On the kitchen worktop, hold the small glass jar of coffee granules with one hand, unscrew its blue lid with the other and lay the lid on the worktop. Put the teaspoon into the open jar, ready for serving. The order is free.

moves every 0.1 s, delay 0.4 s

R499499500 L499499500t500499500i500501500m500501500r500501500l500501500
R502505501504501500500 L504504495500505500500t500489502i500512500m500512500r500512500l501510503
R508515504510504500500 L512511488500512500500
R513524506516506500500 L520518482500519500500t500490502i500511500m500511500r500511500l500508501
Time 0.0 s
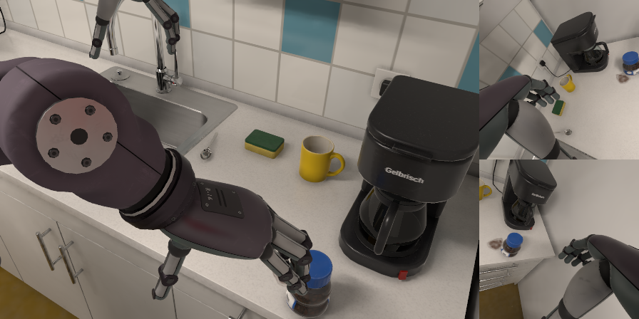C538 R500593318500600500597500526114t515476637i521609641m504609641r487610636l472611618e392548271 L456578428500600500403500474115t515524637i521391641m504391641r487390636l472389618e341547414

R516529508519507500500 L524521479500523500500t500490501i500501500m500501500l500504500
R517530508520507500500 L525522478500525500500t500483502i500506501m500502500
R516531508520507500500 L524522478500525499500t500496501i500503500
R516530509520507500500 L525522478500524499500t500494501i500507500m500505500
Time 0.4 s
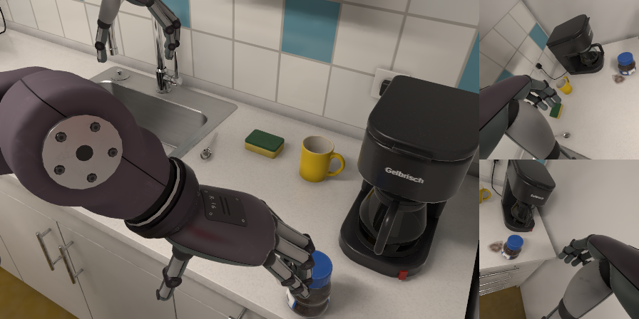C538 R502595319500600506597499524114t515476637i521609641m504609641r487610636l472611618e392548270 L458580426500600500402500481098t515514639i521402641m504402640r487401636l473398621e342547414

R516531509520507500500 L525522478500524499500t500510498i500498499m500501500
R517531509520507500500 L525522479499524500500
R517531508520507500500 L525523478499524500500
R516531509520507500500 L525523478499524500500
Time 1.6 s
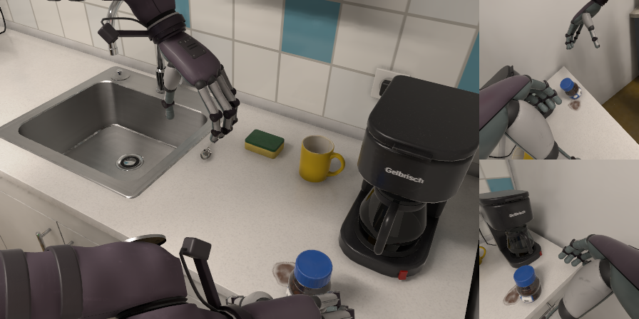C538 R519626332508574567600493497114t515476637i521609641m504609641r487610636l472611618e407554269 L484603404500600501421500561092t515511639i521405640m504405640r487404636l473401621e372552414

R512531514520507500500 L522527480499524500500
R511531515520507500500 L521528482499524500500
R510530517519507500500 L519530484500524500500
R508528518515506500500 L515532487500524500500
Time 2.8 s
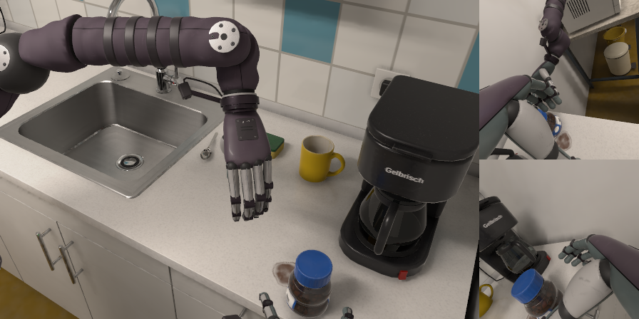C538 R531652347522535591597500477114t515476637i521609641m504609641r487610636l472611618e435596243 L502629389500600500484500599092t515511639i521405640m504405640r487404636l473401621e410578411

hold
R498498500 L498498501
R498497500 L497498501
hold
R498498501
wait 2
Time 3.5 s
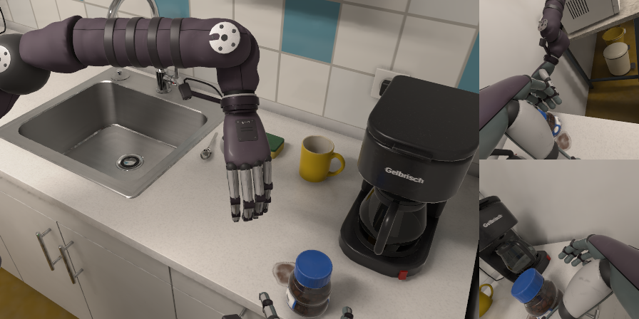C538 R531652347522535591597500477114t515476637i521609641m504609641r487610636l472611618e435597243 L502629389500600500484500599092t515511639i521405640m504405640r487404636l473401621e410578411

R499500502t500501500i500499500m500499500r500499500l500499500
R503507512t500504502i500495500m500495500r500495500l500496502
R508514524
R511520534t500507502i500495500m500495500r500495500l500494502
R511520537t500505501i500495500m500495500r500495500
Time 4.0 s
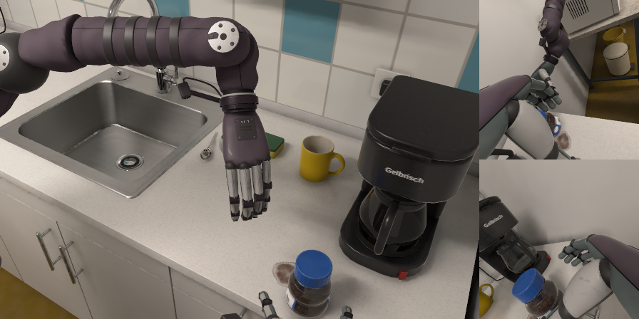C538 R531652347522535591597500477114t515476637i521609641m504609641r487610636l472611618e435596243 L502629390500600500484500599092t515511639i521405640m504405640r487404636l473401621e410578411

R509517535t500509503i500496501m500498500
R507514530t500501500i500498500m500497500
R505510525t500507502i500496500m500498500
R504508520t500496498i500500499m500499500
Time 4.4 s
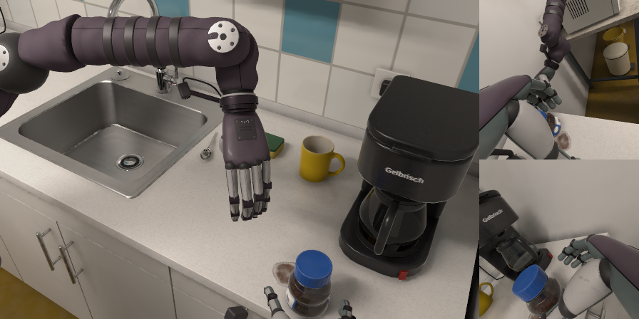C538 R533656353521535591597500477110t515480639i521604641m504605641r488605636l472606620e440600247 L502629389500600500484500599092t515511639i521405640m504405640r487404636l473401621e410578411

R502504513t500504501i500496500m500497500
Rt500496499i500502500m500501500
Rt500497499m500501500
Rm500501500
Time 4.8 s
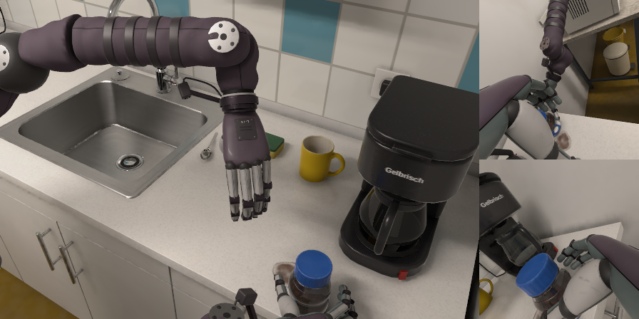C538 R536661364521535591597500477099t515486641i521600641m504601640r488601636l472603621e446605255 L502629389500600500484500599092t515511639i521405640m504405640r487404636l473401621e410578411

hold
hold
Rt500505500i500495500m500495500r500495500l500495500
hold
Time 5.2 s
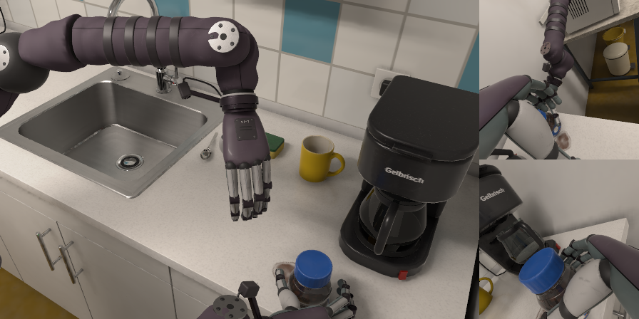C538 R537662367522535591597500477100t515485640i521599641m504600641r488601636l472603621e447606258 L502629390500600500484500599092t515511639i521405640m504405640r487404636l473401621e410578411

Rt500506500i500495500m500495500r500495500l500496500
R499499501t500505500i500495500m500495500r500495500l500496500
Rt500505500i500495500m500495500r500495500l500496500
Rt500505500i500495500m500495500r500495500l500496500
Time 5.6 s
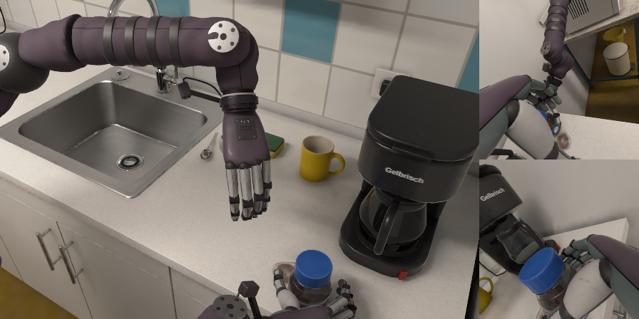C538 R537662367522535591597500477097t515486640i521598641m504598640r488599636l472600621e448606258 L502629390500600500484500599092t515511639i521405640m504405640r487404636l473401621e410578411

Rt500504500i500495500m500495500r500495500l500496500
Rt500505500i500495500m500495500r500495500l500496500
Rt500505500i500495500m500495500r500495500l500496500
Rt500505500i500495500m500495500r500495500l500496500
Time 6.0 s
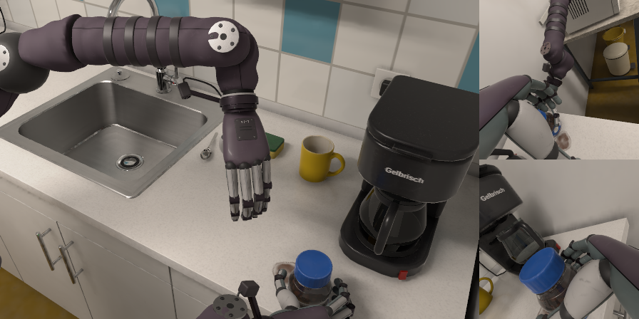C538 R537662367522535591597500477084t515493640i521591641m504592640r488592636l472595621e448606258 L502629390500600500484500599092t515511639i521405640m504405640r487404636l473401621e410578411

Rt500504500i501500500m500495500r500495500l500496500
R498499500t500506501i500497500m500499500r500499500l500494500
Rt501521500i499489499m500495499r500498500
Rt502536497i499480497m500491498r500496499
Rt502540494i499478496m500488497r500494499
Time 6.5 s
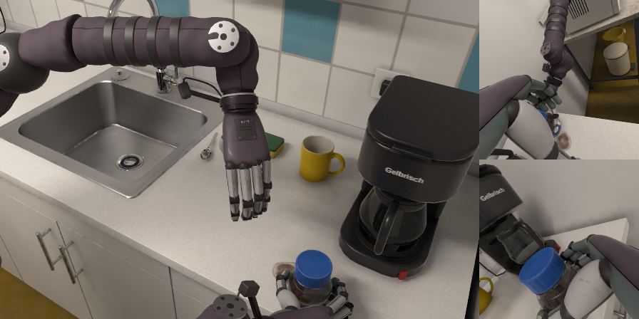C538 R537662367522535591597500477073t515498640i521586641m504585641r488586636l472589621e448606258 L502629390500600500484500599092t515511639i521405640m504405640r487404636l473401621e410578411

Rt502539494i499477496m500487497l500498500
Ri499476496m500486497
Rr500493499
hold
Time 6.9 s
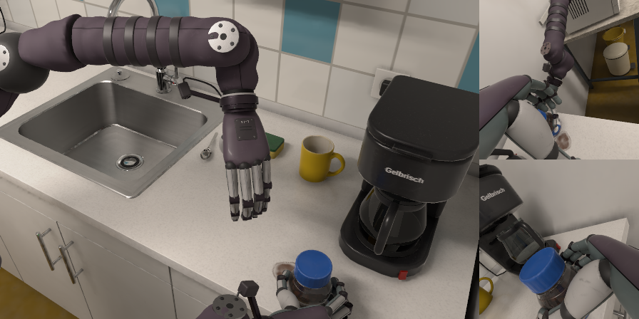C538 R537662367522535591597500477069t515502640i521585641m504585641r488586636l472584621e448607258 L502629390500600500484500599092t515511639i521405640m504405640r487404636l473401621e410578411

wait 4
R499499499
hold
hold
R494495502 L499501500t500496501i500502501m500501500r500503500l500503500
R488491506 L499503500t500491502i500505501m500502500
R479488513 L498504500t500496501i500502500m500501500
R471487520501500500500 L498504501t500492501i500505500m500502500
R464490524 L498504501t500487501i500507500m500504500
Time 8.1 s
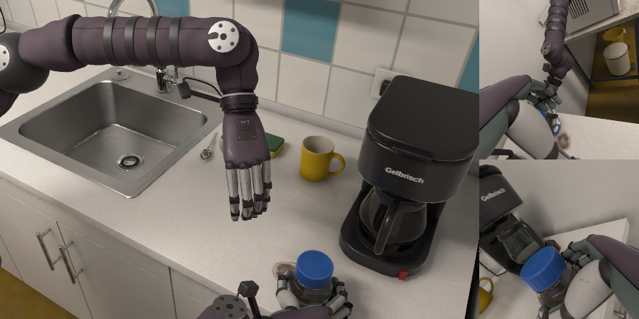C538 R537662367522535591597500477067t516503640i521585641m504585641r487585636l472582621e448607258 L502629390500600500484500599092t515511639i521405640m504405640r487404636l473401621e410578411

R460494527 L498504500t500502499i500501500m500501500
R458497528t500537494m502486497r501493500 L499505500t500508498i500496500
R456498529 L499504500
R458498528 L499504500t500505499
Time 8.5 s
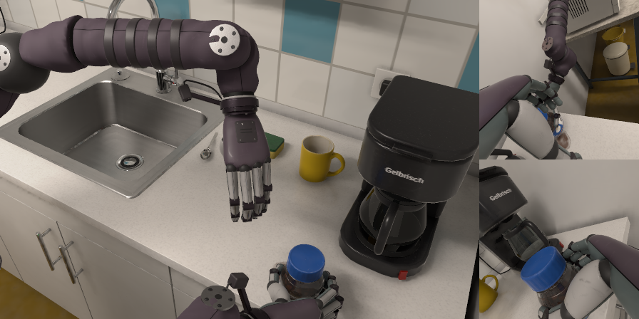C538 R532660370522534591597500477067t516503640i521585641m503585641r487585636l472582621e447604258 L502630389500600500484500599083t515505641i521408641m504406641r488407636l473404621e410578411

R460498526 L498504500
R466500522 L498503500
R472502518r501493499l500498500 L498503500
R478504514 L498503500
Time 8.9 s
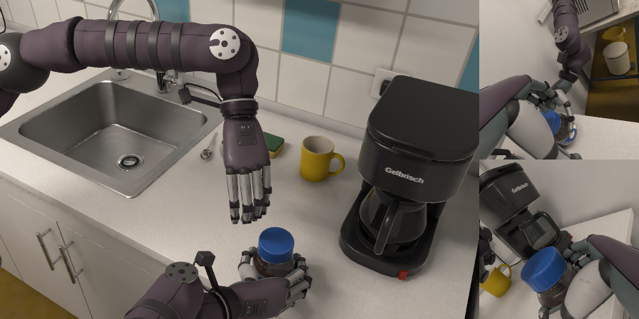C538 R519659379522534591597500476067t515503640i521585641m504585641r487585636l472582621e447603260 L502632390500600500484500599085t515507640i521408641m504408640r488407636l473404621e410578412

R483505510 L499503500
R487506508 L499503500
R490506506 L499503500
hold
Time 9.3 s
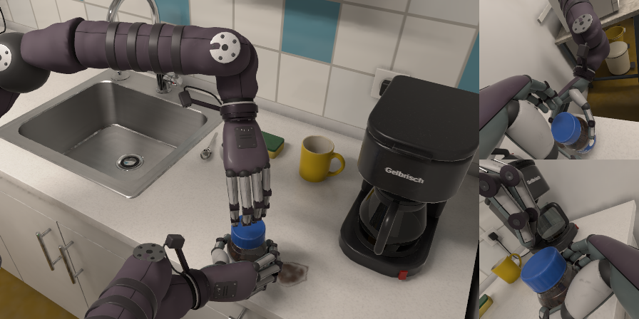C538 R507659387522534591597500477067t515503640i521585641m504585641r488586636l472582621e448603263 L502633390500600500484500599086t515508640i521407641m504407640r488407636l473404621e410578412

hold
hold
Rt502538494i498476495
hold
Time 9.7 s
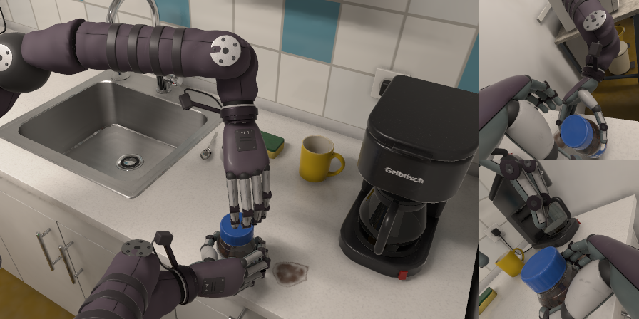C538 R502662390522534592597500477067t515503640i521585641m504585641r488585636l472582621e450605265 L502635390500600500484500599086t515508640i521407641m504407640r488407636l473404621e410578412

hold
hold
L498499499
hold
hold
L499499499
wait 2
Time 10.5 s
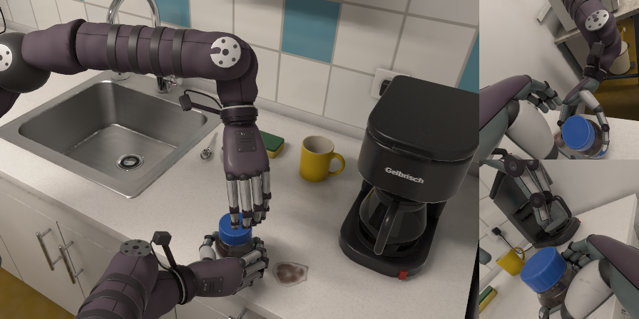C538 R502662390522534591597500477067t515503640i521585641m504585641r488585636l472582621e450605265 L502635390500600500484500599086t515508640i521407641m504407640r488407636l473404621e410578412

hold
L499511499t500497500i500503500m500503500r500503500l500503500
L499523498t500493501m500502500
Rt503538494r500493499l500498500 L499532498t500498500m500503500
L499531498t500493501i500503500m500502500
L499527499t500502500i500501500m500501500
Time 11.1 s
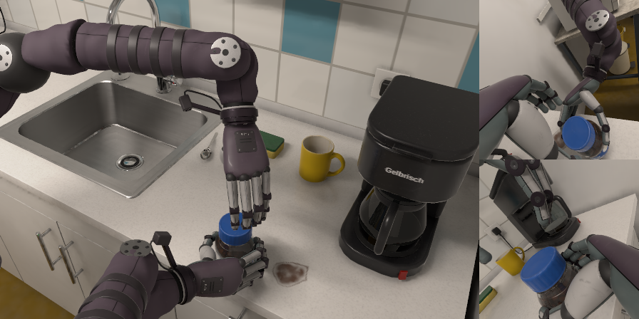C538 R502662390522534591597500477067t515503640i521585641m504585641r488585636l472581621e450605265 L502635389500600500484500599086t515508640i521407641m504407640r488407636l473404621e410578412

L499522500
L499514500t500504499i500499500
hold
hold
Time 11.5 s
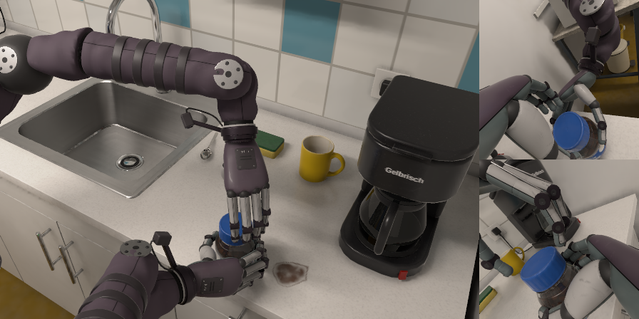C538 R502662390522534591597500477067t516503640i521585641m504585641r488585636l472581621e450605265 L502645389500600500484500599077t515502640i521411641m504411641r488409636l473407621e411580414

hold
hold
Lt500495500i500504500m500505500r500505500l500504500
hold
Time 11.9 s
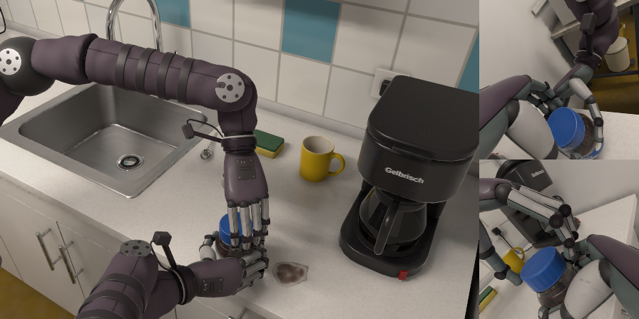C538 R502662390522534591597500477067t516503640i521585641m504585641r488585636l472581621e450605265 L502650389500600500484500599080t515506640i521411641m504411641r488409636l473407621e411581414

Lt500495500i500505500m500505500r500505500l500504500
Lt500496500i500505500m500505500r500505500l500505500
Lt500496500i500505500m500505500r500505500
Lt500496500i500505500m500505500r500505500l500505500
Lt500497500i500505500m500505500r500505500l500505500
Lt500497500i500505500m499500500r500505500
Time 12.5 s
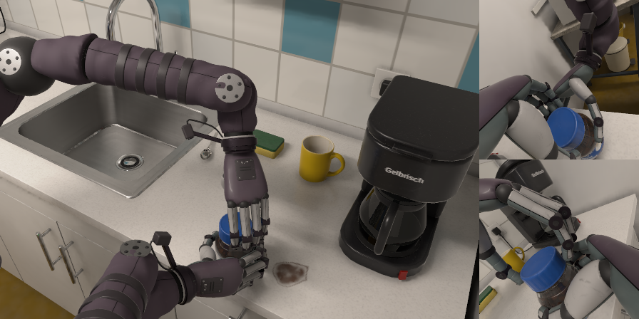C538 R502662390522534591597500477067t516503640i521585641m504585641r488585636l472581621e450605265 L502650389500600500484500599071t515501639i521415641m504415641r488414636l473411621e411581414

Lt500495500i500504499m500502499r500505500l500506500
Lt501479499i500511498m500506498
Rt500538494i499476496 Lt502465495i499518495m501511497
Lt502462493i499521495m500512497
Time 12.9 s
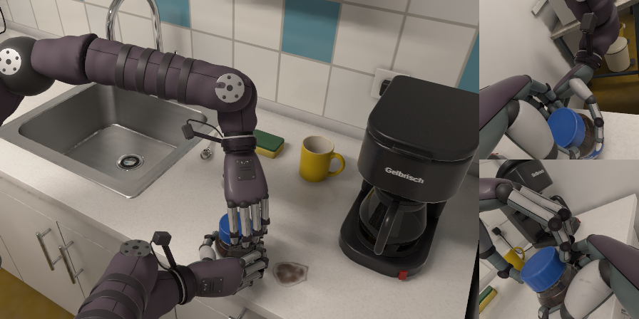C538 R502662390522534591597500477067t516503640i521585641m504585641r488585636l472581621e450605265 L502650389500600500484500599062t515497639i521420641m504420641r488420636l473417621e411581414

Lt502461492i499524494m500514497r500503500l500502500
Ll500503500
Lm501515496
Li498524494r500506499
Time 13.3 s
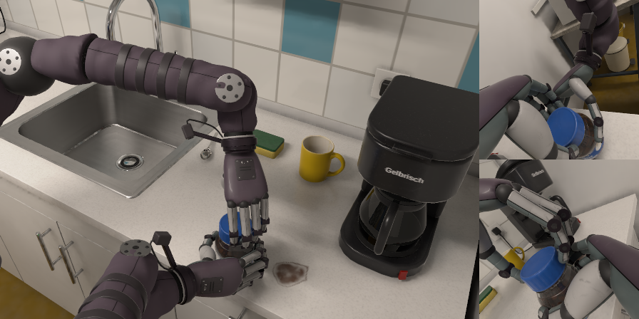C538 R502662390522534591597500477067t516503640i521585641m504585641r488585636l472581621e450605265 L502650389500600500484500599058t515494640i521421641m504420640r488425636l473423621e411581414

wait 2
L499499500500492499500r500503499
L499499500500482499500
L499499500500470500500
L499499501500461500500
L499500501500451500500
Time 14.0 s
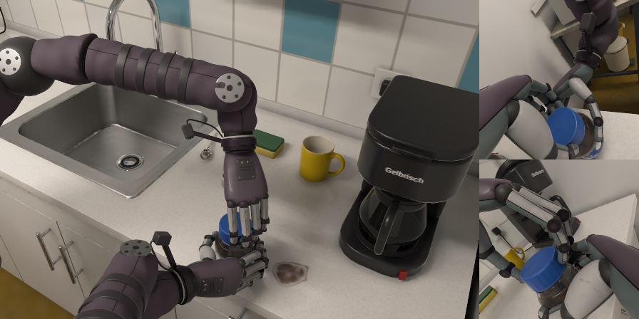C538 R502662390522534591597500477067t515503640i521585641m504585641r488585636l472581621e450605265 L502650389500600500484500599058t516493640i522421641m504421640r487429636l473426621e411581414

L499500502500443499500t508462492m500516496r501505499
Rt504535495r500493499 L499500503500441499500t512462492
L499500503501443499500t514462492
Rt506536494 L499500503501446499500
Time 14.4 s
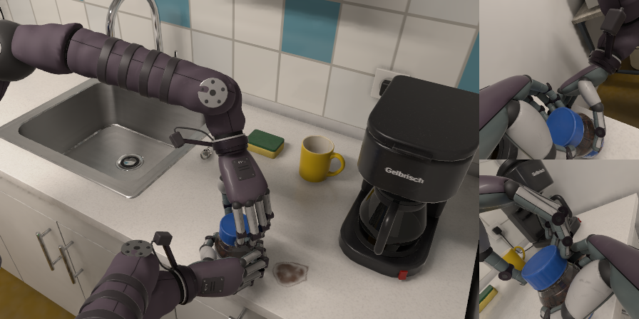C538 R502662390521534592598500478063t513505640i521583641m504583641r488585636l472582621e450605265 L502649388499600500453500588057t509493640i523421641m505420640r487428636l473426621e405574414

L499501502501449499500t503462492i497526494m500515497r500497501e489483422
L499501502501450499500r500495501
L499501502501447499500
L499500502502442499500t498462492i497525494m501513497r500503499
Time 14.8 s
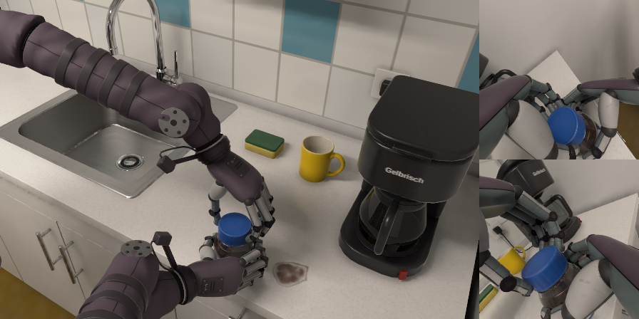C538 R502662390521534592598499478063t512505640i521582641m504583641r488584636l472582621e450605265 L502649388499600500410499543057t519493640i523421641m504421640r487431635l473426621e396561404

Rt507537494m500488497l499497500 L499500502502438499500r500506498
L499499502502436499500
L499499502502436499500t497462492r501500500
L498499502502438500500m502513497r500498501
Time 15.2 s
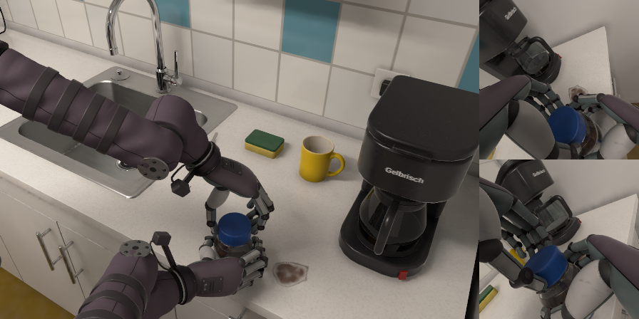C538 R502662391522534592597499477063t513505640i521582641m504583641r488584636l472582621e450606266 L502649388499600498401498486057t520493640i522421641m503422640r487427636l473426621e393557379

L498500502503454500500
Lt497462492r500501500
L497501502502489500500
L497501503
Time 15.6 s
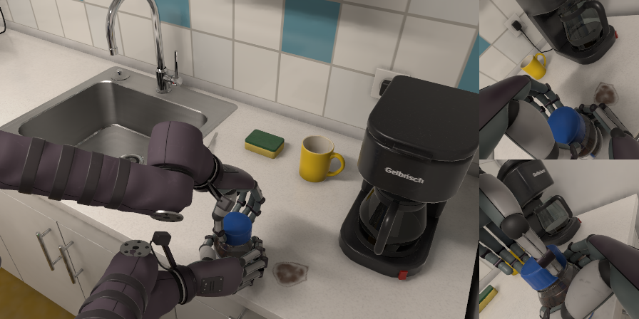C538 R502662391522534592597499477063t514504640i521582641m504582640r488584636l472582620e450606266 L502649388500600498434498425057t519493640i521421641m503422640r488430635l473426621e396570348

hold
hold
L499499501500500500500
hold
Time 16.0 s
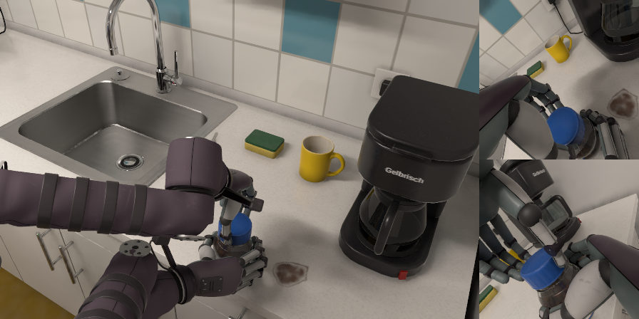C538 R502662391522534592597499477063t515504640i521582641m504582640r488583636l472581621e450605266 L502649388501600500461500408058t516493640i521421641m504421640r487429636l473426621e401581340

hold
hold
hold
L499499501500500500500
hold
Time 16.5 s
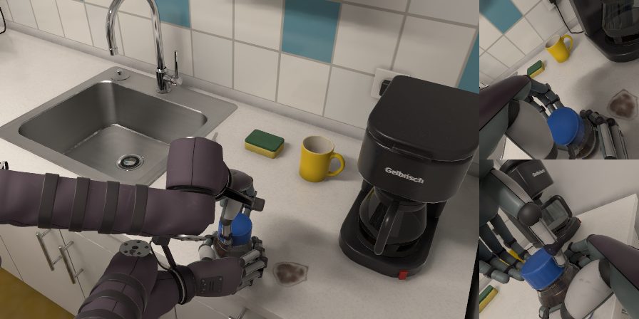C538 R502662390522534592597499477063t515504640i521582641m504582640r487583636l471581621e450605266 L503649388501600499461500408058t515493640i521421641m504421640r487429636l473426621e401581340

hold
Rr500494499l501499500 L498499501
Lt500467494i499521495m501512498
Lt500486499i499509499m501505500r500501500
Lt500501500i500499500m500499500r500499500l500499500
Lt500503500i499497500m500497500r500497500l500497500
Lt500504500i500495500m500495500r500495500l500495500
Lt499512499i500488500m500488500r500485500l500483500
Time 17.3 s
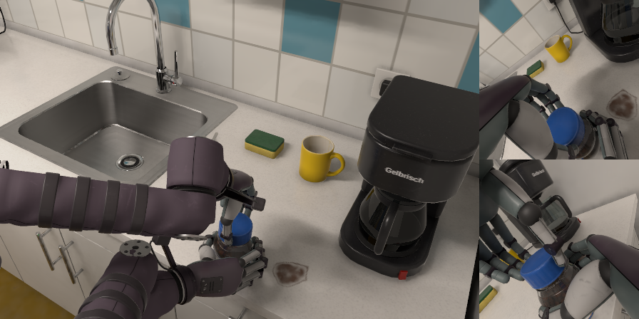C538 R502662390522534591597500477063t516504640i521582641m504582640r487583636l472581620e450605266 L503649388501600499461499408058t515493640i522421641m504421641r487429636l473426621e401581340

Lt499512499i500493500m500493500r500485500l500485500
Lt499507499r500488500
Rt501536494r501494499 L499500500500501500500t500499500
L498500501501517501500
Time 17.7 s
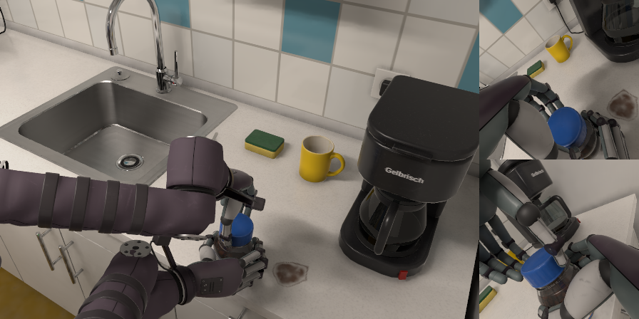C538 R502662390522534591597500477063t517505640i521582641m504582640r487582636l472580621e450605266 L503649388501600499461500408067t516498640i521417641m504417641r487426636l473422621e401581340

L497501503501537501500
L496500504501554500500t500499500
Rt500537494 L496500503500561500500t500499500
L497500501500563499500
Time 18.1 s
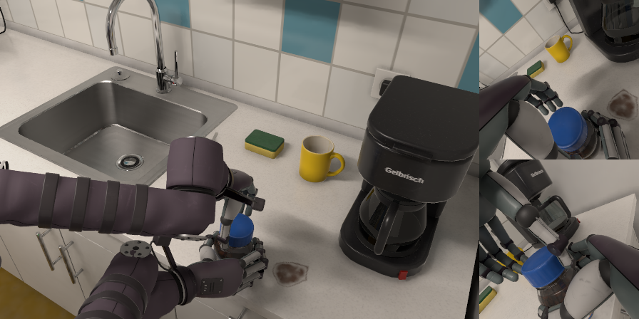C538 R502662390522534592597500477063t517505640i520582641m504582640r487582636l472580621e450605265 L503649388501600499460500408081t515507640i521411641m504411641r487411636l473408621e401581340

L498500500499563499500
L498498500499559499500
L499495500499555498500
L499493501499551498500
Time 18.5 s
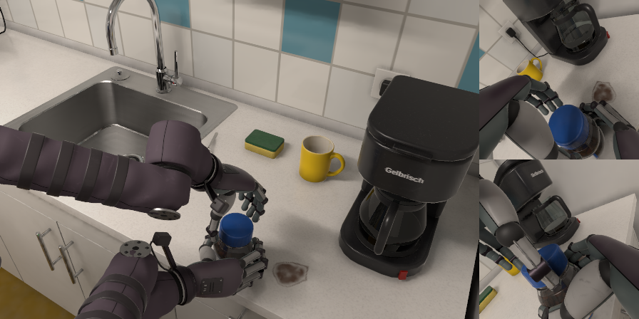C538 R502662390522534592597500477063t516505640i520582641m504582640r488582636l472580621e450605265 L502650389499600500417499445079t515505640i521411641m504411641r487411636l473408621e395569349

L499493501499550498500
R499499500 L499493502499550498500
Rt500536494 L499494502498553499500
L500495501498558500500
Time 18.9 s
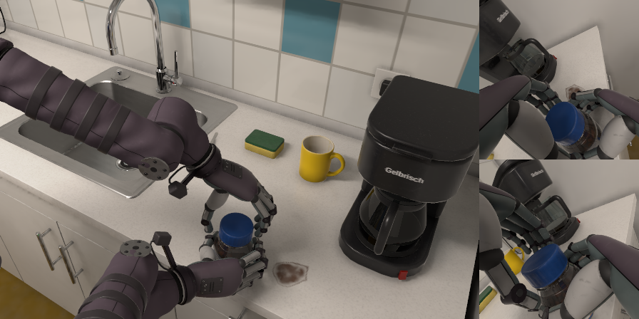C538 R502662390522534591597500477063t516505640i520582641m503582640r488582636l472580621e450605265 L502651388498600501400498508079t515505640i521411641m504411641r487411636l473408621e393557381

L500497501498562500500
L499498501498564500500
L498498502498554500500
L498499503498534500500
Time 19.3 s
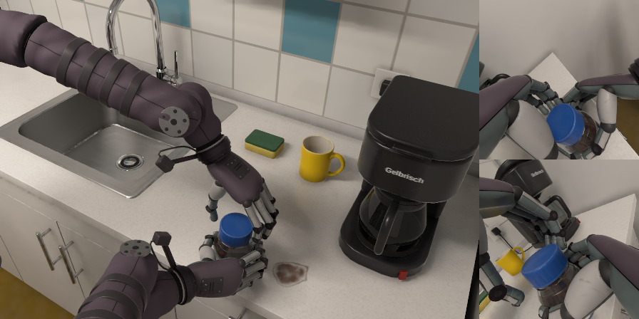C538 R502662390522534591597500477063t516505640i520582641m504582640r488582636l472580621e450605265 L502649388500600502421498561079t515505640i521411641m504411641r487411636l473408621e396562406

hold
L498499502499505501500
L498499500
hold
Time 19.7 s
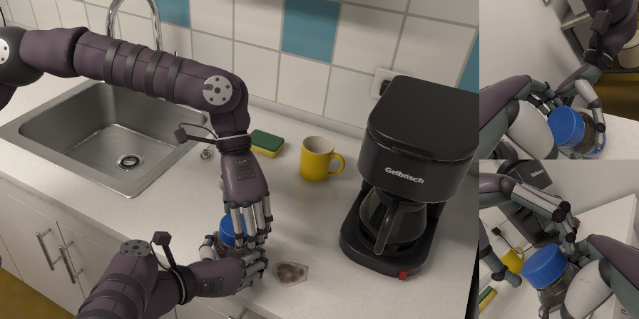C538 R502662390522534591597500477063t516505640i521582641m504582640r488582635l472581621e450605265 L502649388501600501476499597079t515505640i521411641m504411641r487411636l473408621e407577416

Rt499537494m502489498
hold
hold
Lt500495500i500504500m500505500r500505500l500504500
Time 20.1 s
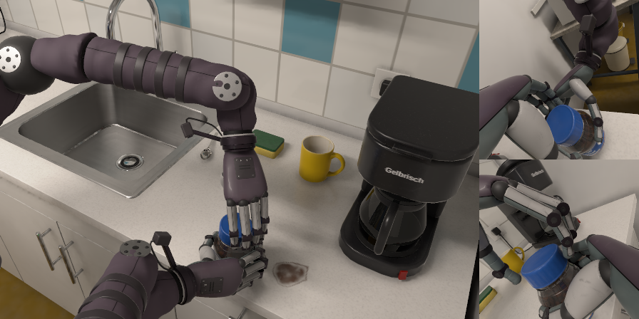C538 R502662390522534591597500477063t516505640i521582641m504582640r488582635l472581621e450605265 L502649389500600500484500599079t515505640i521411641m504411641r487411636l473408621e411581416

hold
Lt500495500i500504500m500505500r500505500l500504500
Lt500496500i500505500m500501500r500505500l500504500
Lt500496500r500505500l500504500
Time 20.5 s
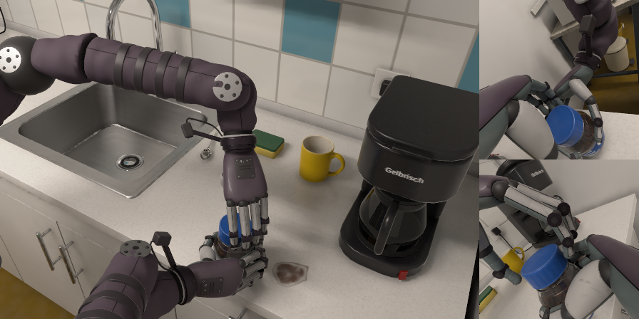C538 R502662390522534591597500477063t515505640i521582641m504582641r488583636l472581621e450605265 L502649389500600500484500599079t515505640i521411641m504411641r487411636l473408621e411581416

Li500500499r500505500l500504500
Lt500497500r500505500l500505500
Lr500505500l500505500
Lt500498500r500505500l500505500
Rt501537494r500494500l499498500 Lt500497500r500505500l500505500
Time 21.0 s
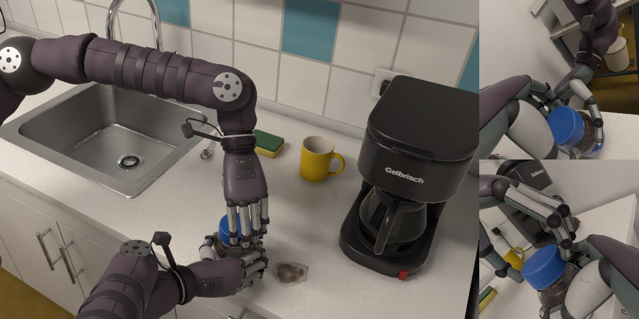C538 R502662390522534591597500477063t514505640i521582641m504582641r488583635l472581620e450605265 L502649389500600500484500599067t515498640i521416641m504415641r487419636l473415621e411581416

Lr500499500l500505500
Lr500499500l500505500
Lt500496500i500504500m500503499r500496500l500494500
Lt501481498i499512499m500507498
